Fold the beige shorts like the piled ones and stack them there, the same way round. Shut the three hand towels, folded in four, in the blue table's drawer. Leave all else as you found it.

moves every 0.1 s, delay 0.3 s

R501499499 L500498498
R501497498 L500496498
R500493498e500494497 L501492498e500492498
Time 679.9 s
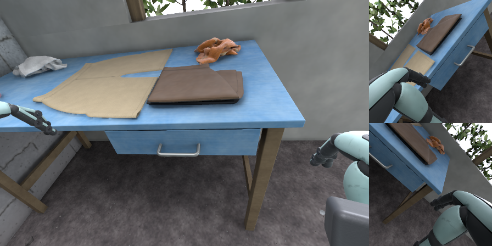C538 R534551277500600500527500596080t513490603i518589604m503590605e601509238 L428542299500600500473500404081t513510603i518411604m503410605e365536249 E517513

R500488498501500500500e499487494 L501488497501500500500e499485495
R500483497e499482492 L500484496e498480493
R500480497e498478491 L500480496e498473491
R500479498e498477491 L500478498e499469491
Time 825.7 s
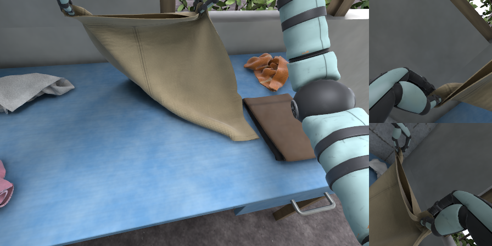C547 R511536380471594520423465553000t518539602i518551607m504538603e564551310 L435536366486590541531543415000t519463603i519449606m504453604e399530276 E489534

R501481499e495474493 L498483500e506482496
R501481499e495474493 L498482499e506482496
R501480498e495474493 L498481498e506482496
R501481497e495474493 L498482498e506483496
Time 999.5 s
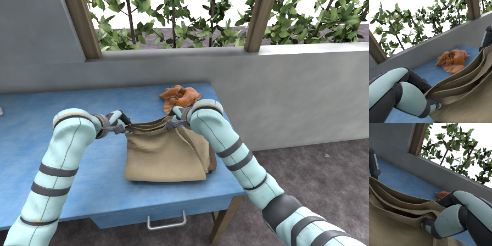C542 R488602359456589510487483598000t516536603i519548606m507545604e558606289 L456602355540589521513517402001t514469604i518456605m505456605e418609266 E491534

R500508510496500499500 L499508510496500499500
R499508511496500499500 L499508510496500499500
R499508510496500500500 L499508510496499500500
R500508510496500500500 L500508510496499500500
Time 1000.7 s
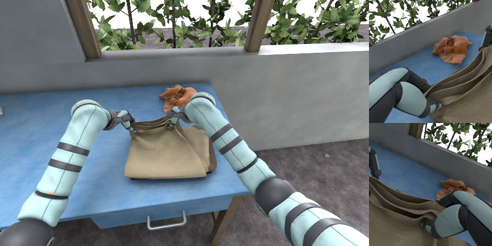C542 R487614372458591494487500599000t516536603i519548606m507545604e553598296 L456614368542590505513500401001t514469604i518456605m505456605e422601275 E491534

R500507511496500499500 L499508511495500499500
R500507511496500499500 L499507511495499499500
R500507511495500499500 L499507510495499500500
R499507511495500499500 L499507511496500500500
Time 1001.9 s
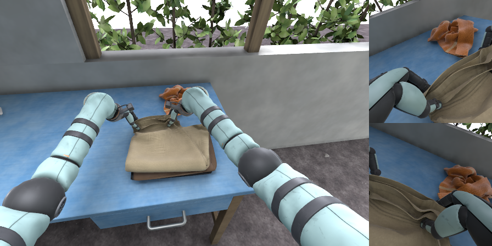C542 R486623384460589479487517598000t516536603i519548606m507545604e542582304 L455623380544589490513482402001t514469604i518456605m505456605e428585288 E491534

R500498504501500500500t499509495i498491495m497499498 L500498504501500501500t501484494i499507496m499500498
R500498504502500500500t497496501i499499499m497502500 L499498505503500501500t499497499i500499499m499497500
R500497505503500501500t497487502i500507500m498510501 L499497505504500500500t499506500i500491500m501491500
R500496505505500501500t497490502i500502500m498507501 L499496505505500501500t498503500i501497500m500496500
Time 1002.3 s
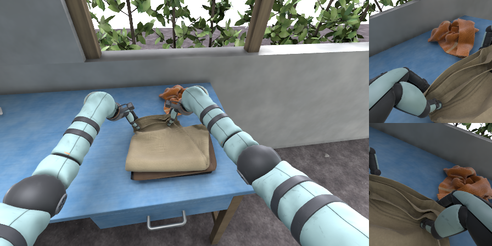C542 R486623386461589479487517598000t516536603i518549606m506545604e540579305 L455623381544589490513483402002t514469604i518455605m503455605e429583289 E491534

R499494507507500501500t498486501i500508499m499511500 L499495507507499501500t498508500i500492500m500492500
R499494508509500501500t499495500i500502499m500502500 L499494508509499501500i500496499m500497500
R499493509510500501500t500494500i500506500m500506500 L499493509510500502500t499511500i500490499m500493500
R499492510511500502500t501492500i500509500m500509500 L499492511511500502500t499516499i500488499m500490500
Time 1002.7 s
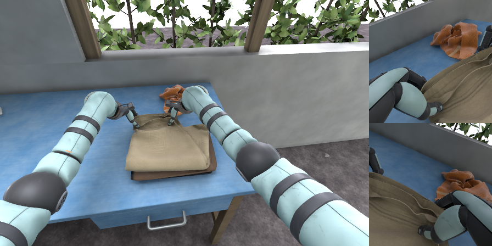C542 R486622389460590485487510599016t513525604i518553605m503554605e540578305 L454622385543590497513490401013t513473604i518448605m503448605e429582289 E491534

R499491510511500502500t500488500i500513500m500513500 L498491511511500501500t500515499i500487500m500486500
R499489509511500502500t500490500 L499488509511500501500t501509500
R499484507511500502500t500494500i500506500 L499484507511500502500t501503501i500496501
R500479503510501502500 L499479504510500502500
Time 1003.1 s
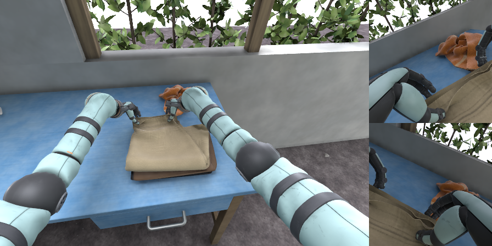C542 R485620395458591499486494599035t513516605i518563605m503563605e540578305 L453620391541590511513506401039t512488604i518435605m503437605e429582289 E491534

R501475498508501501500 L500475499508500501500
R501472493507500501500 L501473493507500500500t500499500
R502473487506499501500 L502473487506500501500
R502477484505500501500 L503477484505500501500
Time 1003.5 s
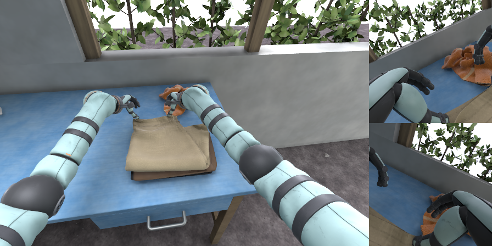C542 R485612398456589513487480597046t513510604i518569605m503569605e543581304 L453612394539589524513521403048t513491605i518431605m503431605e427585287 E491534

R502486489 L502486489
R501495495
L500498499
hold
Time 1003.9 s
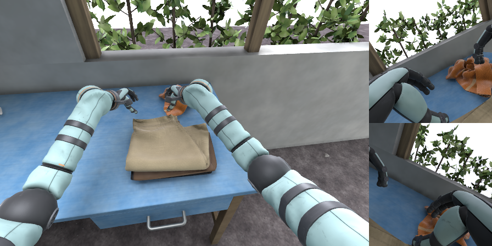C542 R485603394455587520488472595047t513509604i518569605m503569605e548587303 L453603389538587531513528405047t513490605i518431605m503431605e424590284 E491534

R501497498 L500497498
R507493493502499500500e510503500 L496495495501503501500
R514489487504499500500 L490492492501506503500
R523484482507498499500 L484489489502508505500
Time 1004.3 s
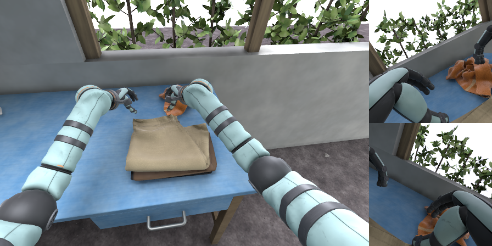C542 R486602393455587519487473595047t513509604i518569605m503569605e549587302 L453602389538587530513528405047t513490605i518431605m503431605e424590284 E491534

R529480477508498499500 L478487486502511506500t500499500
R531479475508498499500 L476486485502512506500i500501500m500501500
R531478475509497499500 L476485485503512506500m500500501
R531478475509497499500 L476485485503512506500m500501500
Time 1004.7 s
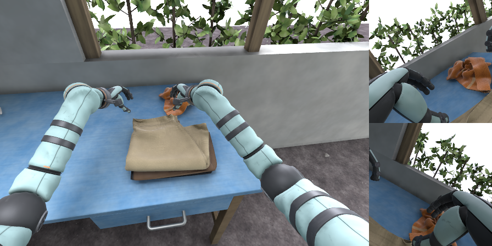C542 R495596386456586527485464592047t513509605i518569605m503569605e560594298 L446599385536589528499531405047t513490605i518431605m503431605e416590282 E491534

R532479476509498498500 L476486486502512506500
R532478476508498498500 L476486486502512507500
R532478475508498499500 L477485485502512507500
R531478475509497499500 L477485485502512506500
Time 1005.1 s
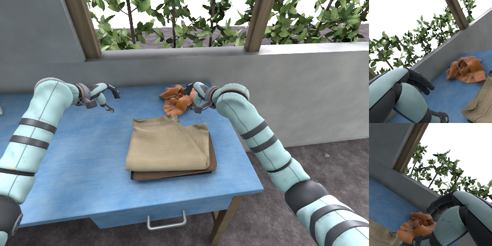C542 R508587376457582537481452586047t513509605i518569605m503569605e575599291 L435593379532591526479534408045t513490605i518432605m503432605e407588279 E491534

R531478476509497499500 L476486485502512506500
R532479476509498499500 L476486485502512506500t500499500i500501500m500501500
R532479475509498499500 L477486486502512506500m500500501
R532478475509498498500 L477485486502512507500t500494500i500504500m500502500
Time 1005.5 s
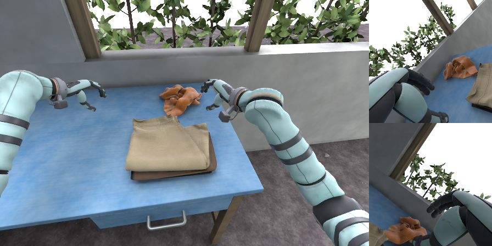C542 R522578365457578546477441578047t513509605i518569605m503569605e589600284 L424587373527593524459534415045t513490605i518432605m503432605e399584277 E491534

R530479477508498498500 L478485486502512507500t500499500i500501500m500501500
R523483482506498499500 L482489488502509505500
R515489488504499500500 L488493492501506503500t500502500
R508494494502499500500 L494496496i500499500
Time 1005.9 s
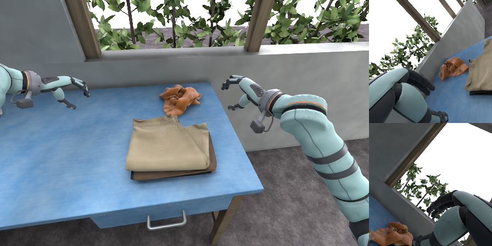C542 R535569355458572555474432568047t513509605i518569605m503569605e603597274 L414581368522595523440532426040t513486605i518434606m503433605e394578276 E491534

R503497498
hold
hold
B500500499
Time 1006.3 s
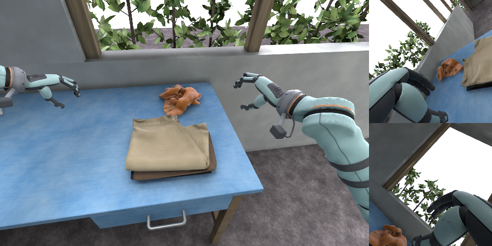C542 R539566352457570557473430566047t513509605i518569605m503569605e607596270 L410580366521595523436531430042t513488605i518433605m503433605e392576276 E491534

B502501491
B506502475
B509504459
B512505447
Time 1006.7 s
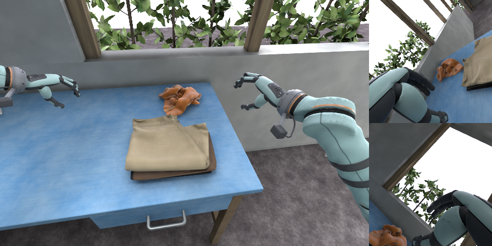C542 R539566352457570557473430565047t513509605i518569605m503569605e607596270 L411580366521595523436531430042t513488605i518433605m503433605e392576276 E491534

B514505439
B515506436
B514506439
B512505446
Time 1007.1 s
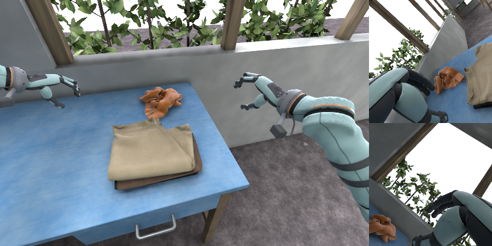C542 R539566352457570557472430566047t513509605i518569605m503569605e607596270 L411580366521595523436531430042t513488605i518433605m503433605e393576276 E491534

B509504458
B506502474
hold
hold
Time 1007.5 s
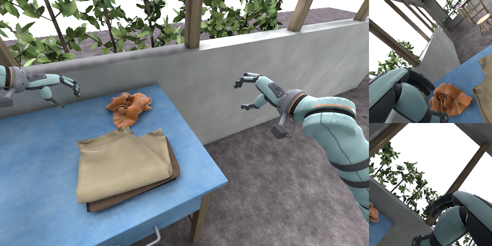C542 R539566352457570557473430566047t513509605i518569605m503569605e607595269 L411580366521595523436531430042t513488605i518433605m503433605e392576275 E491534

hold
hold
hold
hold
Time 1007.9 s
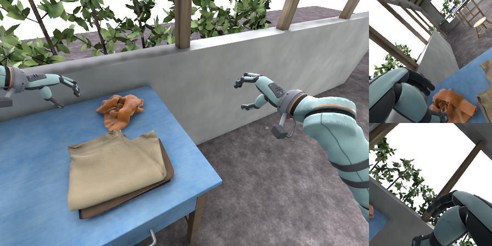C542 R539566352457570557473430566047t513509605i518569605m503569605e607596270 L411580366521595523436531430042t513488605i518433605m503433605e392576276 E491534

hold
hold
hold
R500502499e503499501 L500502499
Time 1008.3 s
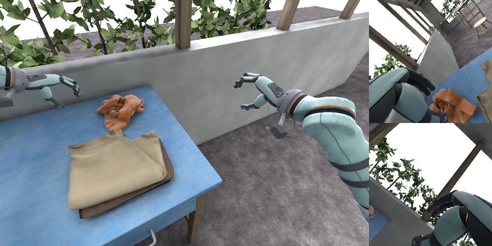C542 R539566352457570557473430566047t513509605i518569605m503569605e607596270 L411580366521595523436531430042t513488605i518433605m503433605e392576276 E491534

R500510500e508501502 L500510500e496508501
R500517501499500500500e510507503 L500518500499500500500e492516501
R500523501e510512503 L500524500e491522501
R499525500e509515502 L500526500e491524500
R500523499e508515502 L500523499e491524501
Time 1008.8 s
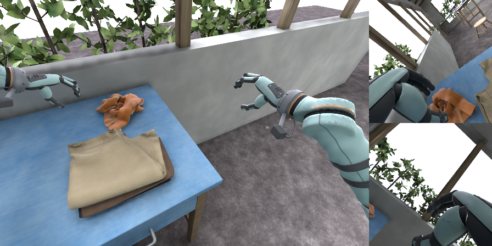C543 R540567351457570557472430566047t513509605i518569605m503569605e610594269 L411581365521595522436531430042t513488605i518433605m503433605e390577275 E491534

R500519498e507515504 L499519498e492522502
R500517498e506515505 L500518498e492521502
R501516499e505515506 L500516499e492520503
R500517499e506515506 L500516499e491520503
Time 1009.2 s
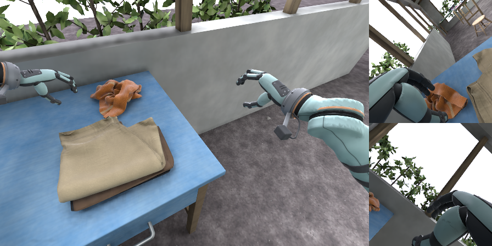C546 R540567345457571556473431566047t513509605i518569605m503569605e615589263 L412581359521595522436530429042t513488605i518433605m503433605e387576268 E491534

R500517498e507514505 L501516498e490520502
R500513497e507511506 L501512498e489517502
R500505497501500500500e508505507 L500504497501500500500e489511502
R500498497e505499505 L500497497e493503501
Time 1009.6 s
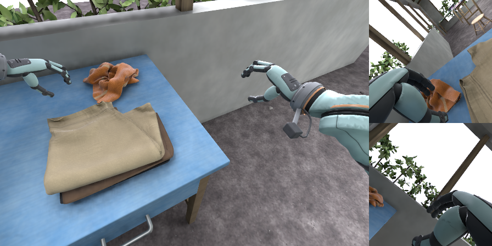C549 R541563338458571557473430566047t513509605i518569605m503569605e619583257 L413577352521595522436530430042t513488605i518433605m503433605e383573262 E491534

Re501498501 Le499498501
hold
hold
hold
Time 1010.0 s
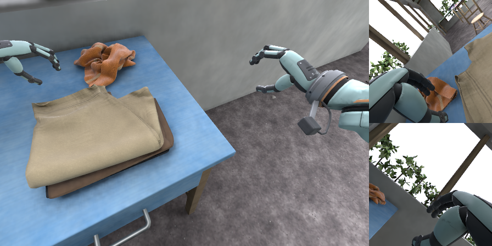C551 R542557332458570557473430566047t513509605i518569605m503569605e622575254 L414570347520595523436530430042t513488605i518433605m503433605e380567257 E491534

L505503508499501501500
L510506516498503502500
R501499499 L515510524497504503500
L518513529496504504500i500501500
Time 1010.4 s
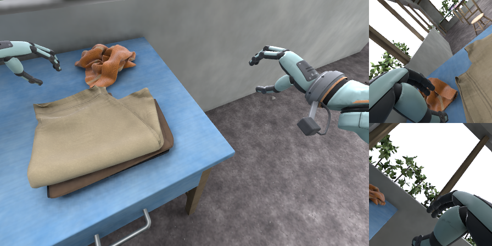C551 R542558333458570557473430566047t513509605i518569605m503569605e622576254 L414572348521595522435530430042t513488605i518433605m503433605e381567259 E491534

L519514529496505505500
L517515526496505505500
L515516522496504505500
L513517519497504505500
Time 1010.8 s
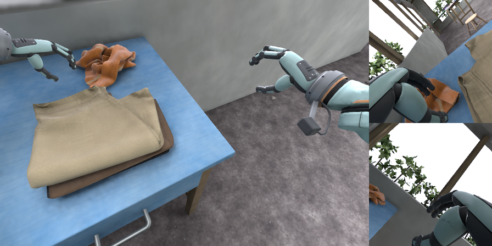C551 R542558333458570557473430566047t513509605i518569605m503569605e622576254 L420576358518597516430524432042t513488605i518433605m503433605e389565269 E491534

L510518516497504505500
L509519514497503506500
L506515509498502505500t500499500
L504509503498502503500
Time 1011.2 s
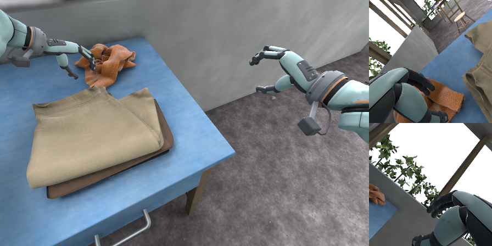C551 R542558333458570557473430566047t513509605i518569605m503569605e622576254 L427585369512599508423514437042t513488605i518434606m503433605e407558282 E491534

L502504499
hold
hold
hold
